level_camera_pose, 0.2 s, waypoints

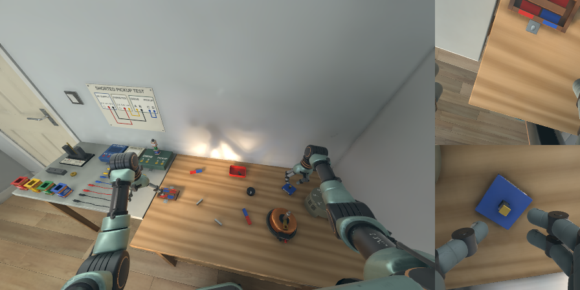R 432 706 475, -7 100 3, -97 -8 24, 38, tips 0 -28 145, 12 27 147, -12 27 146. L -337 633 349, 0 100 0, 99 0 14, 126, tips 0 75 145, 12 -74 147, -12 -74 147. Base. Camera 791, 0 67 74, 100 0 0
R608677369493600503403492524038t500500500i500500500m500500500 L416658337500600500599500514126t500500500i500500500m500500500 B500500500

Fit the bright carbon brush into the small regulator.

R610677368493600503403493524038
